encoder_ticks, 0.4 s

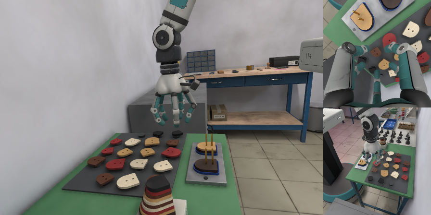R joints 10 35 115 0 30 -9, 520 -84 105, -1 0 -100, 100 -2 -1, 66, tips 0 -41 147, 39 -13 147, 24 33 146, -24 33 147, -39 -13 147. Torso joints 651. Base. Camera 417 496 303, 23 -94 -26, -97 -21 -9
2167,2443,3361,2048,2392,1943,66,0,-41,147,39,-13,147,24,33,146,-24,33,147,-39,-13,147,651,0,0,2048

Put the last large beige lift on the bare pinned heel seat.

2172,2505,3250,2051,2438,2415,66,0,-41,147,39,-12,147,23,33,146,-24,33,147,-39,-12,147,651,0,0,2048
